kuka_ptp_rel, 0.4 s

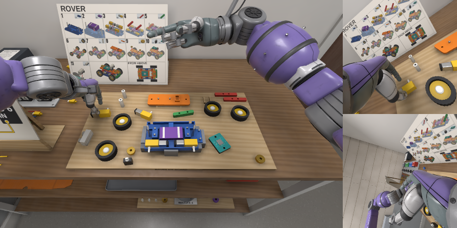R joints 97 26 -55 63 144 -76 36, 542 13 1103, -72 67 20, 58 73 -35, 52, tips 15 1 124, 15 92 125, 7 44 75, -10 41 66. L joints 132 60 -121 114 48 -53 77, 542 247 862, 0 0 -100, -100 -7 0, 16, tips 15 -25 124, 15 -69 126, 6 -43 74, -10 -41 66. Torso joints 380. Base. Head 0 50. Camera 179 0 1255, 64 0 -77, 0 -100 0

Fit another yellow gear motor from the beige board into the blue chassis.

R: PTP_REL {A1 0.03, A2 -0.06, A3 -0.02, A4 -0.15, A5 0.01, A6 -0.05, A7 -0.04}
R: GRIP(51.3)
L: PTP_REL {A1 -1.25, A2 -0.49, A3 0.14, A4 -0.38, A5 -1.35, A6 -0.30, A7 1.84}
L: GRIP(16.7)
